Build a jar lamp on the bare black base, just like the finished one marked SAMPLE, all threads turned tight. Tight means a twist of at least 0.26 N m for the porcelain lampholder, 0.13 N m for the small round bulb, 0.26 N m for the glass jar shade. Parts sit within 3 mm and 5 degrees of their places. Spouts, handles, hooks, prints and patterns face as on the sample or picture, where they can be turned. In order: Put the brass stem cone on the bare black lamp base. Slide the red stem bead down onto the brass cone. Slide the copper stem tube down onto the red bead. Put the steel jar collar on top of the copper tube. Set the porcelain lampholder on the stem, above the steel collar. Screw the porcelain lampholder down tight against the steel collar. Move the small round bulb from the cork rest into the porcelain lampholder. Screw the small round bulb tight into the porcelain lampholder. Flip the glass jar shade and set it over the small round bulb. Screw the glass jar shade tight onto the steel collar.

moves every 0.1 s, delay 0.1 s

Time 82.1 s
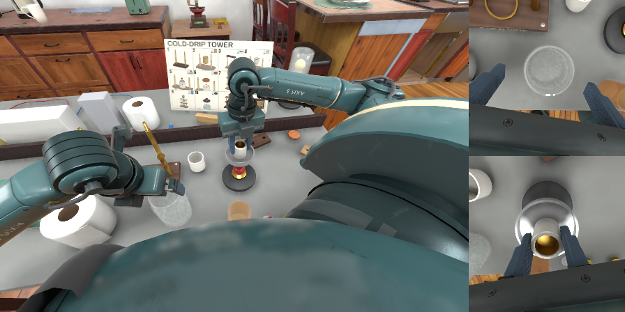C550 R501592338499600500597501524037e576551336 L452590301501595532600500497109e392560244 E462550

R501500501500555499500
R501500501500556499500
R501500501500556499500
R501500501500556499500
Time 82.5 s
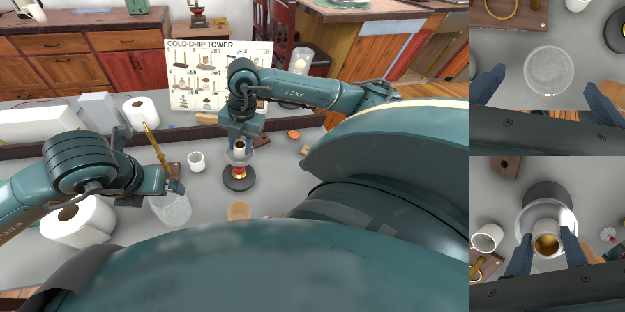C550 R501592338500600500586500449037e576552336 L452590301501595532600500497109e392560244 E462550

R501500501500556499500
R501500501500544499500
R501500501500523499500
hold
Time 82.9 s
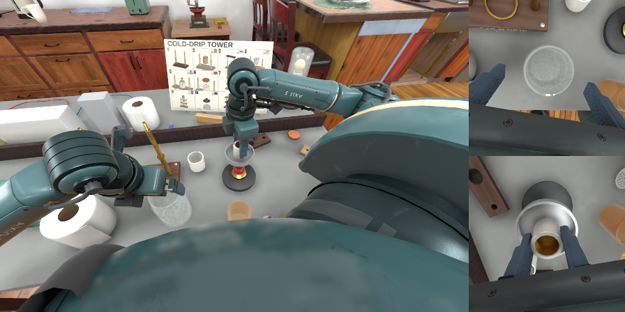C550 R501592338500600500529500404037e575553336 L452590301501595532600500497109e392560244 E462550

hold
hold
R501500501500500499510
hold
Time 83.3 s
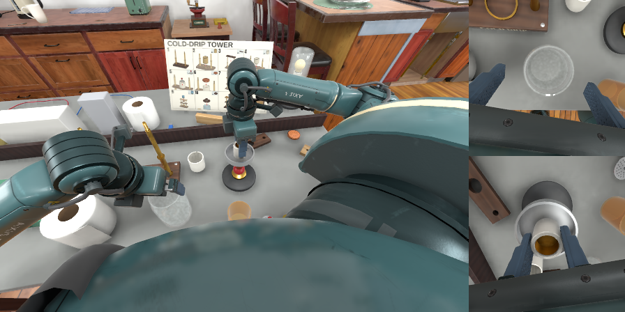C550 R501592338500600500524500403037e575553336 L452590301501595532600500497109e392560244 E462550

hold
R500500500500500500500
R500500500500488500500
R500500500499468500500
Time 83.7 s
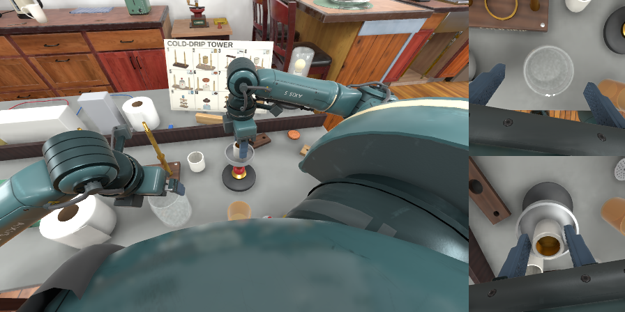C550 R502592338501600500523500403047e575553336 L452590301501595532600500497109e392560244 E462550

R500500500499452500500
R500500500500446500500
R500500500500445500500
R499500500500445500500
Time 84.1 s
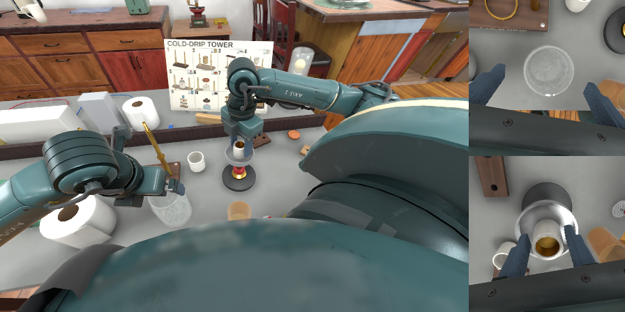C550 R502592338500600500573500432047e575553336 L452590301501595532600500497109e392560244 E462550

R499500500499445500500
R500500500499445500500
R500500500499445500500
R500500500500446500500
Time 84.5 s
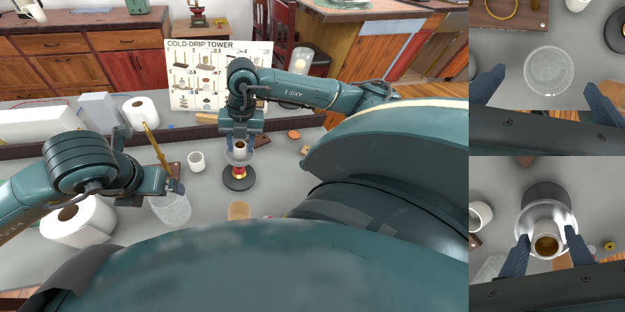C550 R501592338500600500600500503047e575552336 L452590301501595532600500497109e392560244 E462550

R500500500500446500500
R500500500500445500500
R500500500499445500500
R500500500499445500500
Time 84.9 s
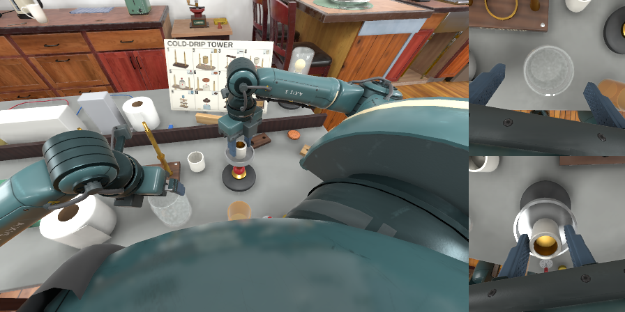C550 R501592338500600500569500572047e575551337 L452590301501595532600500497109e392560244 E462550

R500500500500445500500e501493501
R500500500500445500500
R500499500499445500500
R501500500499445500500
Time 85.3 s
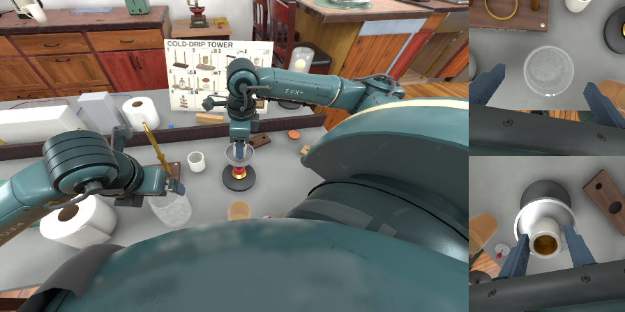C550 R501592338500600500497500600047e576549337 L452590301501595532600500497109e392560244 E462550

R500500500499445500500
R500500500500445500500
R500500500500445500500
R500500500499445500500
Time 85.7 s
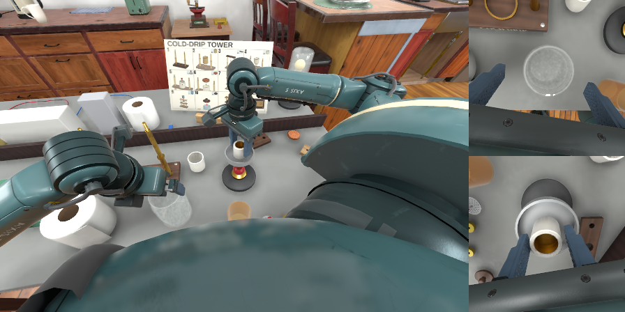C550 R501592338500600500428500569047e576549337 L452590301501595532600500497109e392560244 E462550

R500500500499445500500
R500500500499445500500
R500500500500445500500
R500500500500445500500
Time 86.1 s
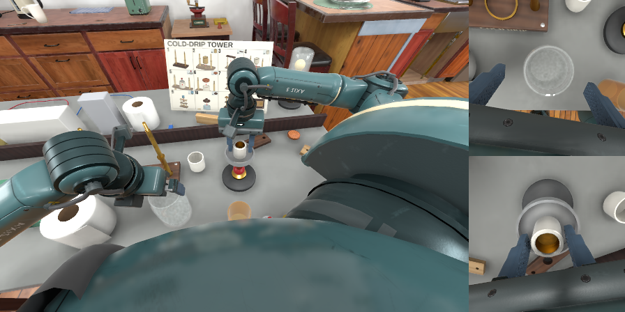C550 R502592338500600500400500498047e576548337 L452590301501595532600500497109e392560244 E462550

R500500500500446500500
R500500500499446500500
R500500500499445500500
R500500500500445500500
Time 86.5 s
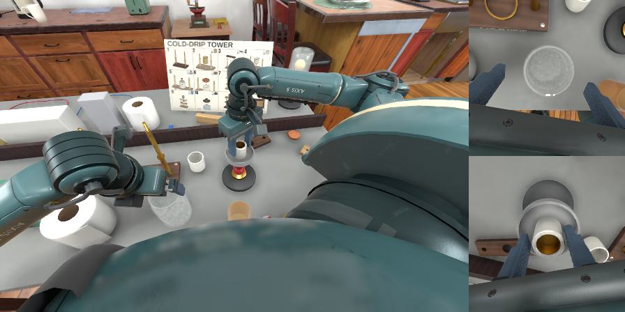C550 R502592338500600500430500428047e576548337 L452590301501595532600500497109e392560244 E462550

R500500500500456500500
R500500500500478500500
R500500500500494500500
hold
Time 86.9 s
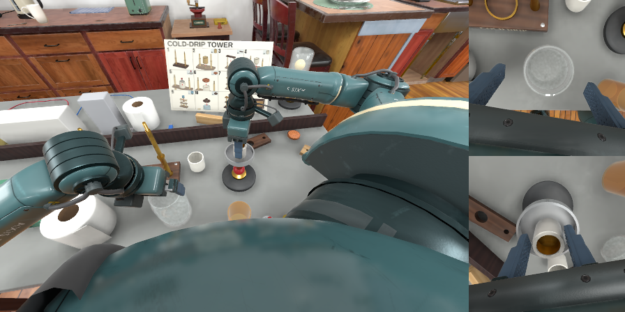C550 R501592338500600500482500402047e576547337 L452590301501595532600500497109e392560244 E462550

R500500500500500500460
R500500500500500500460
R500500500500500500460
R501500501500501499461
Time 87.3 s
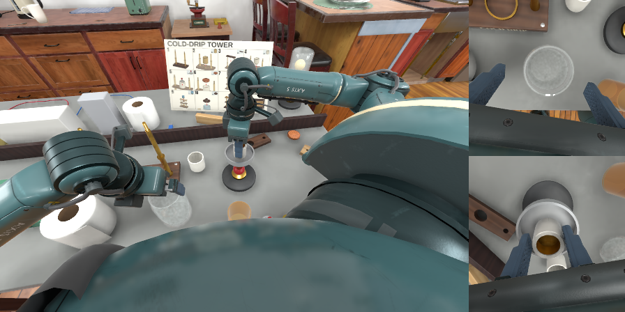C550 R501592337500600499482499402039e576547337 L452590301501595532600500497109e392560244 E462550

hold
hold
R501500501500512500500
R501500501501533500500
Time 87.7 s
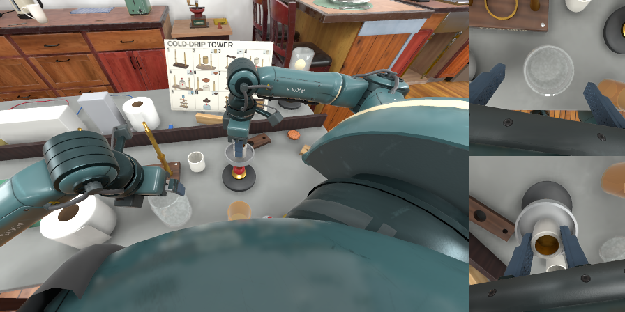C550 R501592337500600499482499402037e576547337 L452590301501595532600500497109e392560244 E462550

R501500502501548499500
R501500502501555500500
R501500502501556500500e500498500
R501500502501556499500
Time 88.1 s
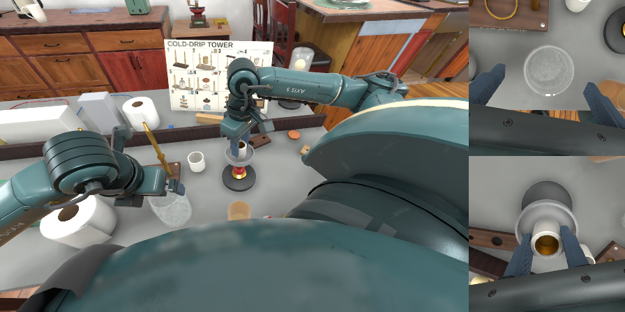C550 R501592337500600499431499427037e576548337 L452590301501595532600500497109e392560244 E462550

R501500502501556499500
R501500502501556499500
R501500502501556499500
R501500502501556499500
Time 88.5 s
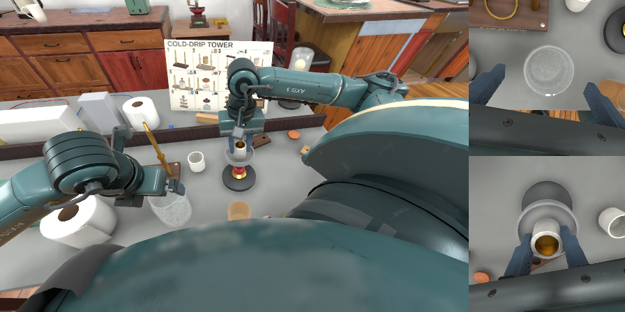C550 R501592337500600499400500497037e576548337 L452590301501595532600500497109e392560244 E462550

R501500502501556499500
R502500502501556499500
R502500502501556499500
R502500502501556499500
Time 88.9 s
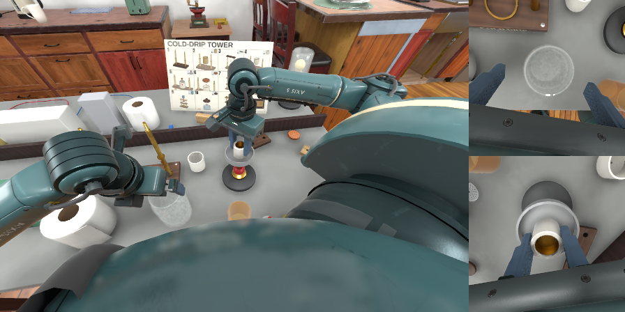C550 R501592337499600499427500568037e576549337 L452590301501595532600500497109e392560244 E462550

R502500502501556499500
R502500501500555499500
R502500501500556499500
R502500501500556498500
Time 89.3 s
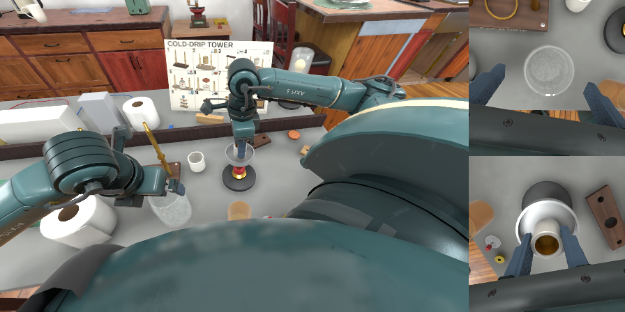C550 R501592338499600500496500600037e576550336 L452590301501595532600500497109e392560244 E462550

R502500501500556499500
R502500501500556499500e499500500
R502500501500556499500
R502500501500556499500
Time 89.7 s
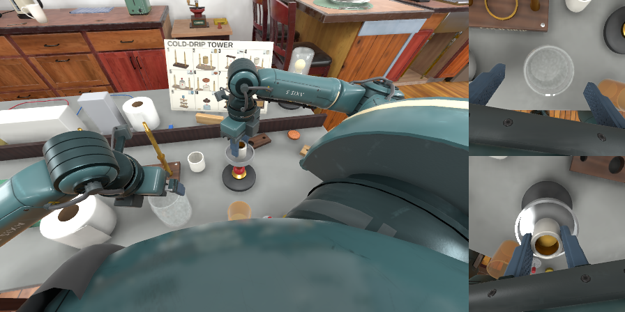C550 R501592338499600500567501574037e576551336 L452590301501595532600500497109e392560244 E462550

R502500501500556499500
R501500501500556499500
R501500501500556499500
R501500501500556499500
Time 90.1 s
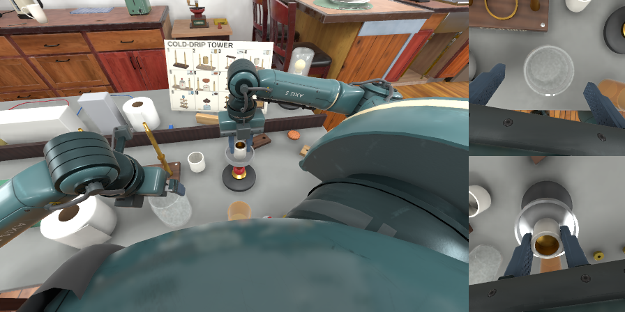C550 R501593338500600500600500505037e576552336 L452590301501595532600500497109e392560244 E462550

R501500501500556499500
R501500501500556499500
R501500501500556499500e500499501
R501500501500555500500
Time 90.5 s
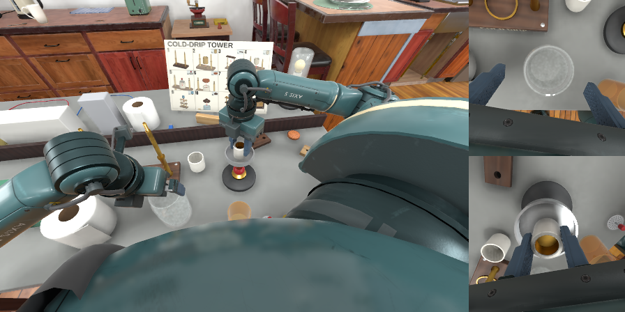C550 R501593338500600500574500433037e575554336 L452590301501595532600500497109e392560244 E462550

R501500501500544499500
R501500501500524499500
hold
hold
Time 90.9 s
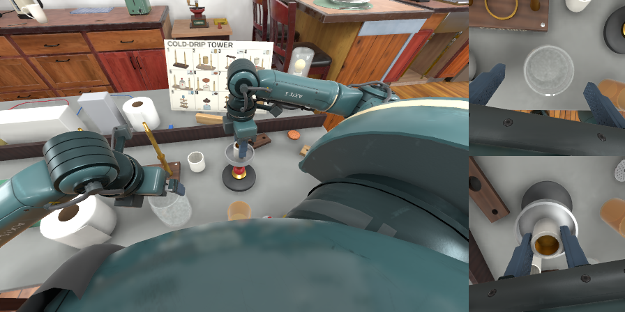C550 R501593338500600500525500403037e575553336 L452590301501595532600500497109e392560244 E462550

R501500501500500499510
hold
hold
hold
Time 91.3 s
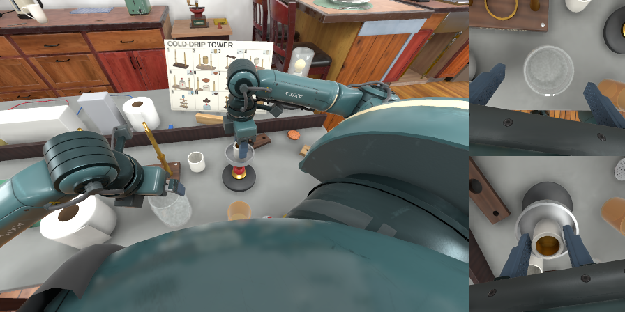C550 R502593338500600500524500403047e575553336 L452590301501595532600500497109e392560244 E462550

R500500500500497500500
R500500500500479500500
R500500500500459500500
R500500500500448500500
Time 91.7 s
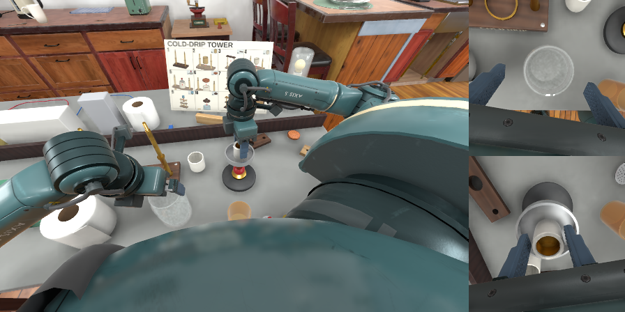C550 R502593338501600500535500406047e575553336 L452590301501595532600500497109e392560244 E462550

R500500500499445500500
R500500500499445500500
R499500500499445500500
R500500500500445500500
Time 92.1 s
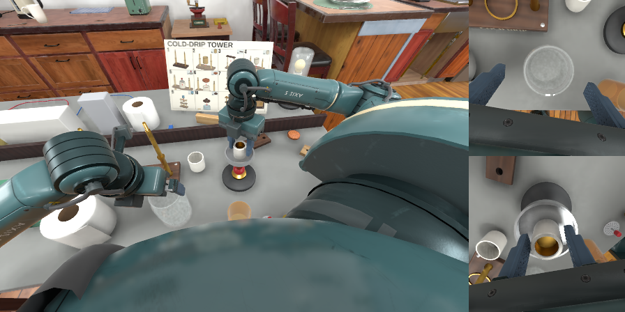C550 R502593338501600500590499455047e575552336 L452590301501595532600500497109e392560244 E462550

R500500500500445500500
R500500500500444500500
R500500500499445500500
R500500500499445500500
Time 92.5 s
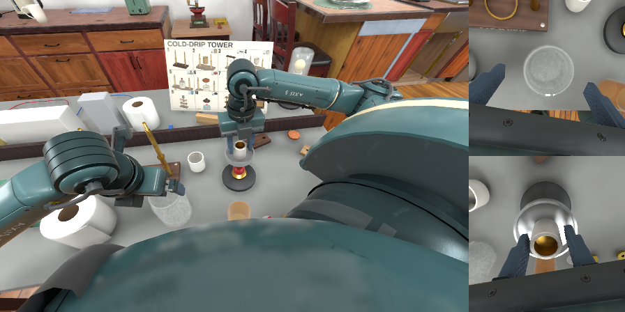C550 R501593338500600500595500532047e575551336 L452590301501595532600500497109e392560244 E462550

R500500500499445500500
R500500500500445500500
R500500500500445500500
R500500500500446500500
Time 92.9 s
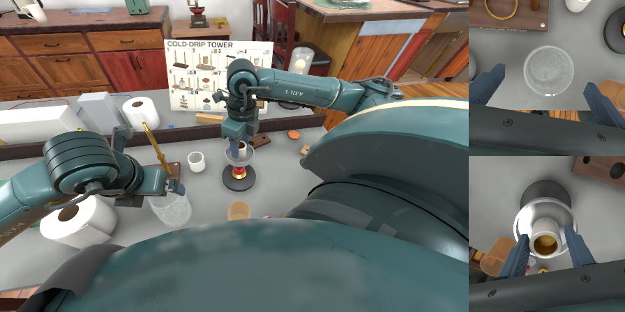C550 R501593338501600500544500590047e576551337 L452590301501595532600500497109e392560244 E462550

R500500500499446500500
R500500500499445500500
R500500500499445500500
R500500500500445500500
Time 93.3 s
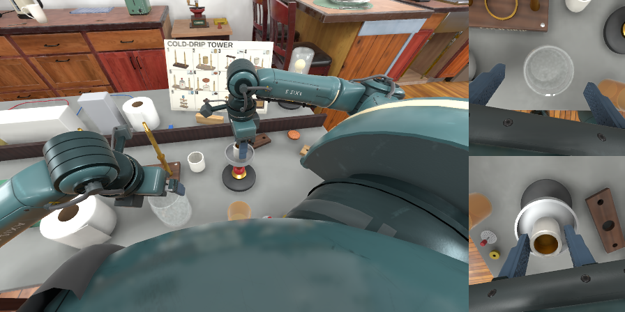C550 R502593338500600500469500595047e576550337 L452590301501595532600500497109e392560244 E462550

R500500500500445500500
R500500500499446500500
R500500500499445500500
R500500500500445500500
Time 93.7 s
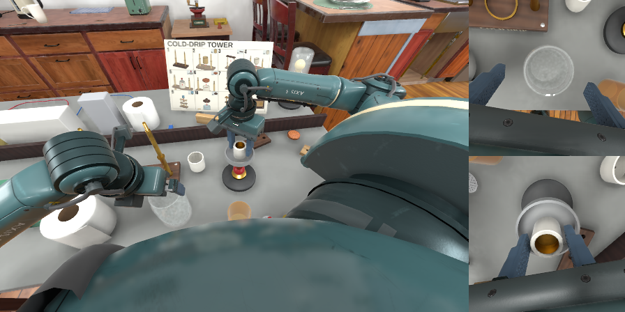C550 R501593338500600500411500545047e576549337 L452590301501595532600500497109e392560244 E462550

R500500500500445500500
R500500500499446500500
R500500500499445500500e500495501
R500500500500445500500
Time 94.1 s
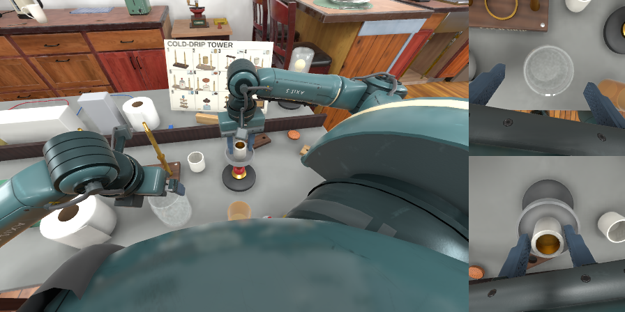C550 R502593338500600500405500470047e576549337 L452590301501595532600500497109e392560244 E462550

R500499500500445500500
R500500500500445500500
R500500500499449500500
R500500500500467500500
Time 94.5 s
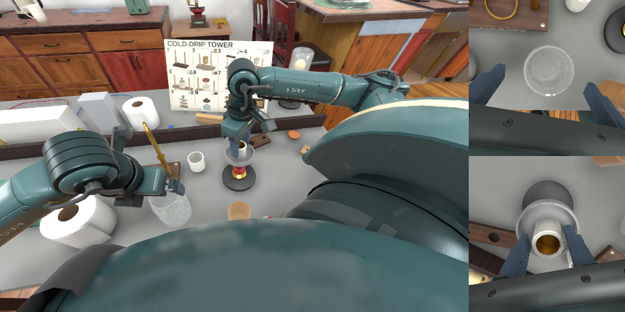C550 R501592338500600500454500411047e576547337 L452590301501595532600500497109e392560244 E462550

R500500500500487500500
hold
R500500500500500500460
R500500500500500500460
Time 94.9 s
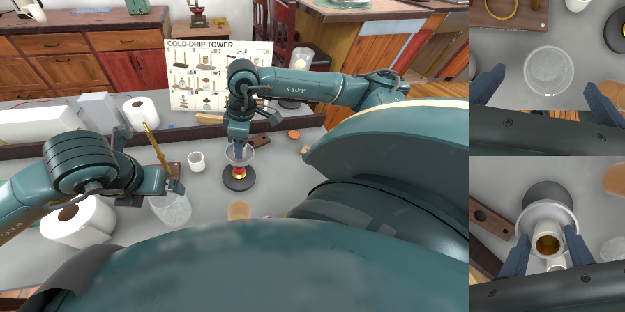C550 R501592338500600500482500402047e576547337 L452590301501595532600500497109e392560244 E462550

R500500500500500500460
R500500501500500500490
R500500501500504500490
R500500501500522500490
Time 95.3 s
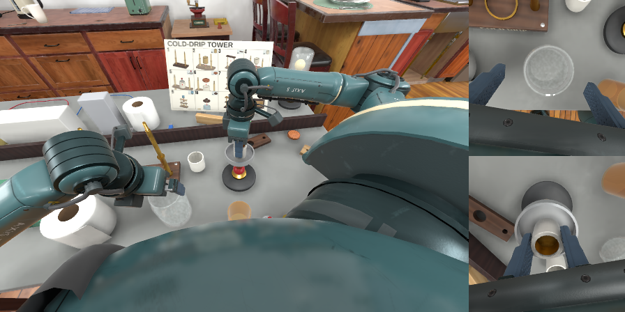C550 R501592338500600500482500402037e576547337 L452590301501595532600500497109e392560244 E462550

R500500501501542500500
R500500501501553499500
R500500502501555499500
R501500502501556499500
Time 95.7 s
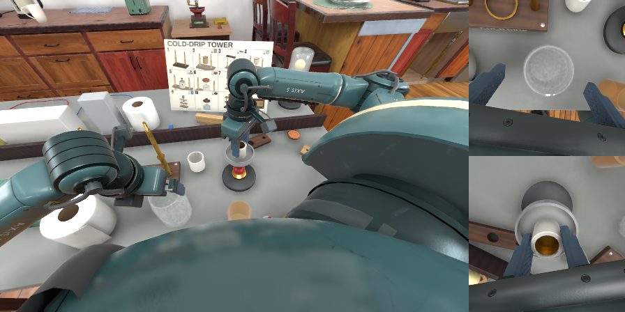C550 R501592337500600499439499421037e576547337 L452590301501595532600500497109e392560244 E462550

R501500502501556499500
R501500502501556499500
R501500502501556499500
R501500502501555499500e498498501
